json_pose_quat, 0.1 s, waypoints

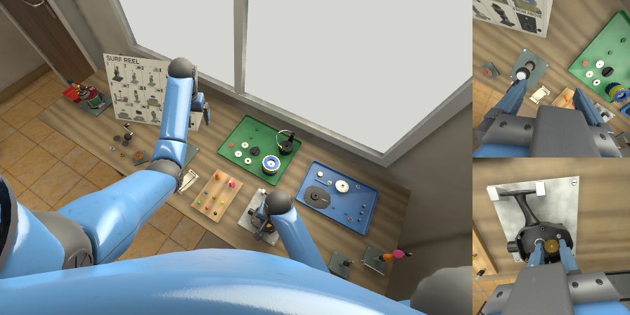R 305 -86 53, 0 -1 -100, -33 -94 1, 33. L 616 235 217, 0 0 -100, 0 -100 0, 94. Base. Camera 96 8 896, 48 6 -87, 12 -99 0
{"right": {"position": [0.305, -0.086, 0.053], "rotation": [0.003, 0.986, -0.167, 0.000], "gripper": 0.033}, "left": {"position": [0.616, 0.235, 0.217], "rotation": [0.000, -1.000, 0.000, 0.000], "gripper": 0.094}, "base": [0.000, 0.000, 0.000]}

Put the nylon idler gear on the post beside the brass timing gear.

{"right": {"position": [0.306, -0.087, 0.064], "rotation": [-0.002, 0.985, -0.171, -0.001]}}
